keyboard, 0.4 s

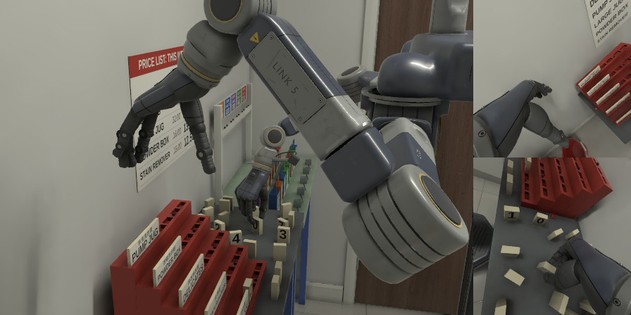R 58 561 1230, 14 98 12, -72 18 -67, 9, tips 15 30 124, 15 64 126, 7 43 74, -10 40 66, -22 38 59. L -93 199 628, 0 100 0, 92 0 -39, 96, tips 15 12 123, 21 -106 124, 4 -106 125, -13 -107 122, -28 -104 102. Base. Camera 610, 0 30 96, 100 0 0

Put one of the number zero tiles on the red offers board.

R> f5 x9 thumb 0 1 -1 index 0 -3 -1
